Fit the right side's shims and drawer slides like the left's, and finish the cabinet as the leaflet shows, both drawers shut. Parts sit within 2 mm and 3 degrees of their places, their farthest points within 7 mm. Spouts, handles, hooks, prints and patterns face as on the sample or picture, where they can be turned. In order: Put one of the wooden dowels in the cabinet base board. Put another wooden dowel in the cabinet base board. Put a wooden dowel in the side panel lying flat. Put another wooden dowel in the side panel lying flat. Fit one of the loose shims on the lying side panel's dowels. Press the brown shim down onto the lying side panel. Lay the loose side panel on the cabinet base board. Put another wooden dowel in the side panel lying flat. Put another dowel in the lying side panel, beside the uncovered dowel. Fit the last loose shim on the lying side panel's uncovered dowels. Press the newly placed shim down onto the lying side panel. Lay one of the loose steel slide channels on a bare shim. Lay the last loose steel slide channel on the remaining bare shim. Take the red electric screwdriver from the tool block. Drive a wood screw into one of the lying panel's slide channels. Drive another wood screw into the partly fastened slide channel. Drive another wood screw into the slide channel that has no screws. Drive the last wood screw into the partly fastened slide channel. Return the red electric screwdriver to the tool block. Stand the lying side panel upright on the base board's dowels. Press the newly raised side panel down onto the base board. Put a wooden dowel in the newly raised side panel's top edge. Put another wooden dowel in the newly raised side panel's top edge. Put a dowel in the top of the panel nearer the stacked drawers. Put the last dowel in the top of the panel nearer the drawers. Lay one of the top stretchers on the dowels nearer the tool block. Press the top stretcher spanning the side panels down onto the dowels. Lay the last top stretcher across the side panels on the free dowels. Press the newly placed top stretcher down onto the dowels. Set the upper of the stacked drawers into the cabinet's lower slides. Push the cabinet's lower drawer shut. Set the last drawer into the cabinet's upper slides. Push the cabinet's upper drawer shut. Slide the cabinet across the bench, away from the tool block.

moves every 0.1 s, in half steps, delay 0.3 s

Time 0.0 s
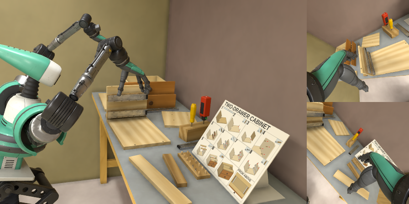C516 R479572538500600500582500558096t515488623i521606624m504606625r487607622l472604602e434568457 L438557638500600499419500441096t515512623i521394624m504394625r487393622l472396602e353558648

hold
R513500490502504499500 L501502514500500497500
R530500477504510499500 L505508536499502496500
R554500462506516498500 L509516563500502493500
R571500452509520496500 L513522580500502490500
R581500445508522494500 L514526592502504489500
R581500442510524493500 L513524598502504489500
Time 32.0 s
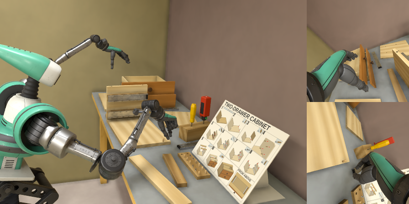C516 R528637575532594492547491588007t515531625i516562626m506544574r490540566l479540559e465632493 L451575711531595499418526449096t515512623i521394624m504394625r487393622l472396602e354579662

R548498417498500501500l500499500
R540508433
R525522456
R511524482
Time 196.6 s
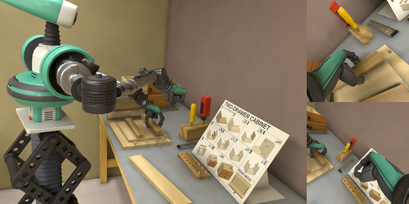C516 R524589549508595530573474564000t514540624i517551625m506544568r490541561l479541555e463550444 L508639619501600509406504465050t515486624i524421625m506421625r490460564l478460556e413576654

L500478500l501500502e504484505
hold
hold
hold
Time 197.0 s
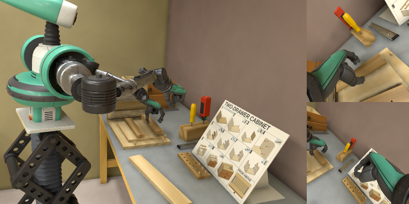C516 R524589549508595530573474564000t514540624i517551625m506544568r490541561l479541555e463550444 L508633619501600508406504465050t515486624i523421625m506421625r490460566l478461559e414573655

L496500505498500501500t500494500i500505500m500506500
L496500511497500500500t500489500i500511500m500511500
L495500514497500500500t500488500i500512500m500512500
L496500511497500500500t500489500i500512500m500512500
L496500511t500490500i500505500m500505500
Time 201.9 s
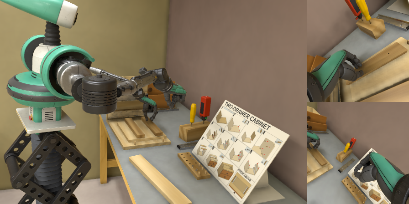C516 R524589549508595530573474564000t514540623i517551625m506544568r490541561l479541555e463550444 L500636639500600499406500465012t517466625i523440625m507439625r490460566l479461559e398572665

L502524499
L499530498
L497538500t501499499
L498540501
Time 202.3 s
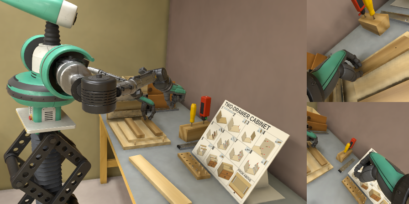C516 R524589549508595530573474564000t514540623i517551625m506544568r490541561l479541555e463550444 L499638642501600499406500465013t514468625i523440625m507439625r490460566l479461559e398573665

Lt503499500
Lt503499500
Lt503495499i500502499m499502499r500500499l500500499
Lt503490498i500504499m499504499r500500497l500500497
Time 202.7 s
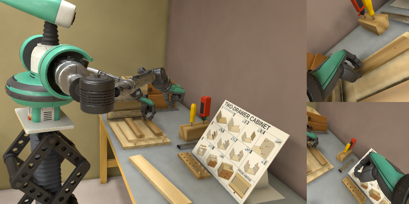C516 R523588548508595530573474564000t514540623i517551625m506544568r490541561l479541555e463550444 L499638641501600499406501465013t513468624i523441625m507440625r490460566l479461559e398574665

Lt504485496i499506498m499506497
L498530504t504483495i499506498m500506497r500500497l501500497
L502508503t504485496m500503499r500500497e501494502
L508482497t503491498i500501500r500500497l501499498
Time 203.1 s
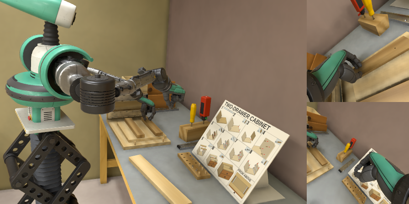C516 R523588548508595530573474564000t514540623i517551625m506544568r490541561l479541555e463550444 L499638641501600499406500465009t512467623i523443624m506443624r490460564l479460557e398574665

L513476470t502498500i500498501m500499501r500500497l500500498
L520482443t500511504i501493503m501494503r500500502l500500502
L524494425i501494502
L527498422
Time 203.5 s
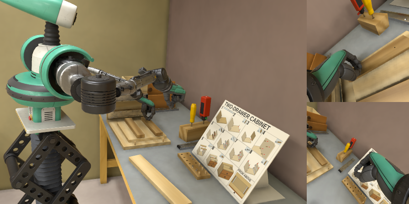C516 R524589549507595530573475564000t514540623i517551625m506544568r490541561l479541555e463550444 L500636640500600499406500465000t515456621i523446623m506446623r491460560l479460554e399572665

L526500428r500500502l500500502e546506468
L518500457r500500502
Ll500500502
L498500501r499500502
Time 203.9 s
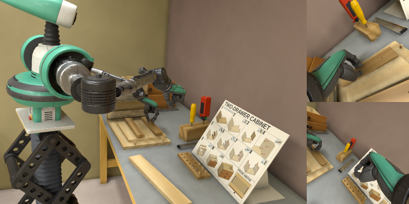C516 R524588549508595530573474564000t514540623i517551625m506544568r490541561l479541555e463550444 L505636626500600499406500465011t515466624i524440625m507440625r491460563l479460557e408575659

L497498500
L503498488r500500501l500501501
L508500474
L508506477
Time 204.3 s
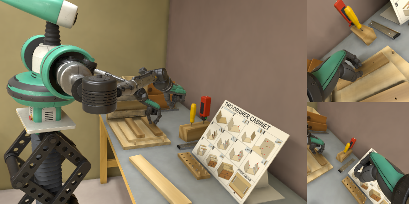C516 R524589549508595530573474564000t514540623i517551625m506544568r490541561l479541555e463550444 L506636622500600500406500465012t515467625i524440625m507440626r490460565l479460559e410574658

L504512489
L500518500
Rt501502499 L498524501
L497526500
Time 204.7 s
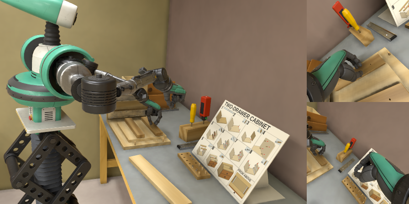C516 R524589549508595530573474564000t514540623i517551625m506544568r490541561l479541555e463550444 L507636618500600500406500465012t515467625i524440625m507440626r490460566l479461560e412576656

L497532500
L498534501
Lt501500500m499499500
hold
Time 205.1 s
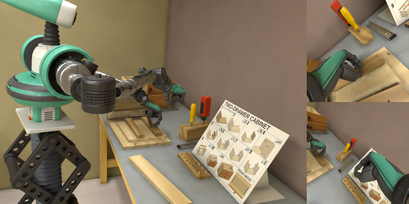C516 R523588549508595530573474564000t515539623i517551625m506544568r490541561l479541555e463550444 L507638618501600499406501465011t514466624i524440625m507440625r490460566l479461560e412577655

Lt502500500i500499500
hold
Lt503500501
hold
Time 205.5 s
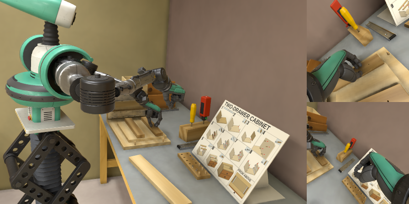C516 R523588549508595530573474564000t515539623i517551625m506544568r490541561l479541555e463550444 L508638618501600499406500465012t513467624i523441625m506440625r490460566l479461560e412577655

L497518502t504500501
L498502504m501499500
L500496503t504501501
L500496500
hold
Rt500503499 Lt498500500m500501500
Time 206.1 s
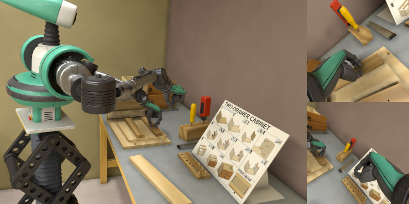C516 R524589549507595530573474564000t515539623i517551625m506544568r490541561l479541555e463550444 L507638619500600499406499465012t516467625i524439625m506439625r490460566l479461560e412577655

hold
hold
R520500520501504502500t501502500i500499500m500500501 L499476506e499484508
R541500542500510503500t500493501i499508502m500500503r500500502l500499501 L498450514500498497500e493474518
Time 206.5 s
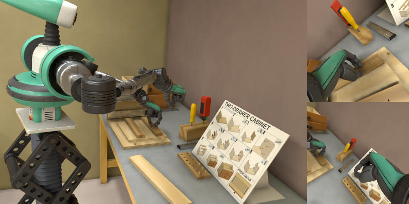C516 R524589549508595530573474564000t514539623i517551625m506544568r490541561l479541555e463550444 L507638618500600500406500465012t516467625i524439625m507440625r490460566l479461560e412577655

R561498565501516504500t500481501i498521501m500500505l500500502 L493432538498496491500e476470531
R572500576502520506500t500477501i498525500m500500505l500500502 L488430561497492490500e457472539
R573498581504524505500r500500502l500500502 L485422576498492487500e449468543
R565498574505530506500 L484420579496492485500
